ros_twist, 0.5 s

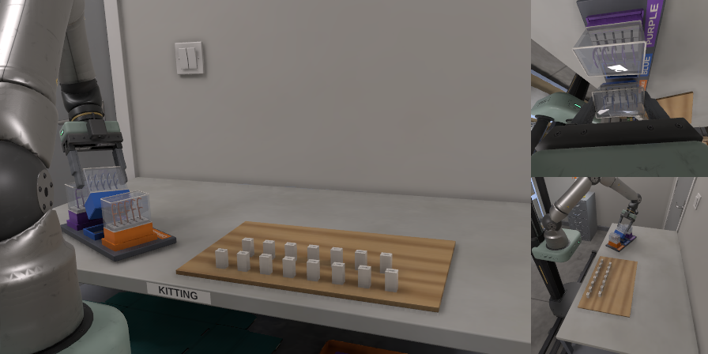R 465 239 120, -31 -43 -85, 89 -45 -10, 78. Base. Camera -342 -499 359, 88 41 -23, 41 -91 -5

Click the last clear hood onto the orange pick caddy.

twist: {linear: {x: 0.014, y: -0.022, z: 0.025}, angular: {x: 0.78, y: 0.42, z: -0.30}}
gripper: {position: 0.073}
cmd_vel: {linear: {x: 0.000, y: 0.000}, angular: {z: 0.000}}
